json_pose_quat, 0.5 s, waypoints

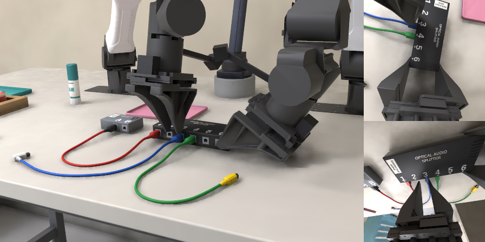R 380 36 34, 21 -3 -98, 10 100 -1, 20. L 348 126 17, -6 -57 -82, -100 8 1, 60. Camera 991 379 256, -84 -45 -29, -46 89 -4
{"right": {"position": [0.380, 0.036, 0.034], "rotation": [0.106, 0.047, 0.993, -0.011], "gripper": 0.020}, "left": {"position": [0.348, 0.126, 0.017], "rotation": [0.223, 0.648, -0.701, 0.198], "gripper": 0.060}}

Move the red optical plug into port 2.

{"right": {"position": [0.380, -0.008, 0.041], "rotation": [0.109, 0.047, 0.993, -0.009]}, "left": {"gripper": 0.049}}
